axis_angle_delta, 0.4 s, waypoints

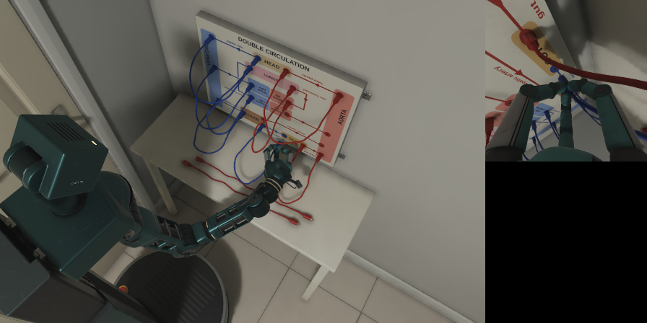R 635 -78 117, 77 59 -27, -64 65 -42, 5, tips 0 -9 150, 10 6 151, -10 6 151. Base. Camera 30 -455 1262, 37 33 -87, 64 -76 -2

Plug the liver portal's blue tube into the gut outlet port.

position: 2.0 0.2 -0.1; rotation: -0.03 -0.32 0.95 1.3; gripper: 0.0; thumb: 0.0 0.1 0.0; index: -0.5 -0.3 -0.2; middle: 0.5 -0.3 -0.2
base: 0.0 0.0 0.0
